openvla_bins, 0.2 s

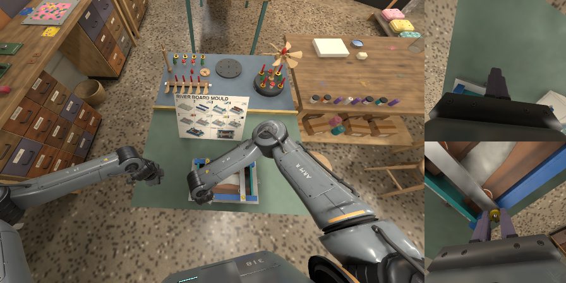R -36 285 747, 0 39 92, 84 50 -21, 23. L -273 188 739, 0 39 92, -21 -90 38, 0. Base. Head -12 67. Camera 1706, 0 -39 -92

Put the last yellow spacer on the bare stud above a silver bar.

128 128 128 128 128 128 103 128 128 128 128 128 128 0 128 128 128 128 128
